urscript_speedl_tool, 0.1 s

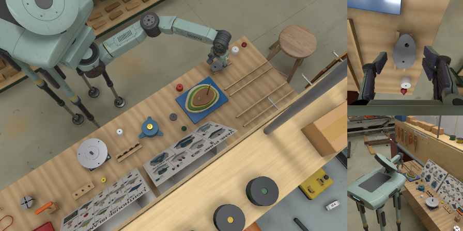R 257 1334 754, 9 99 9, -69 0 73, 74. Base. Camera 1412, 1 95 32, 100 -1 0

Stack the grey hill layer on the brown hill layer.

speedl(in_tool([0.018, 0.002, 0.059, 0.00, 0.00, 0.00]), a=5)
rq_move(98)
set_base([0.000, 0.000, 0.00])
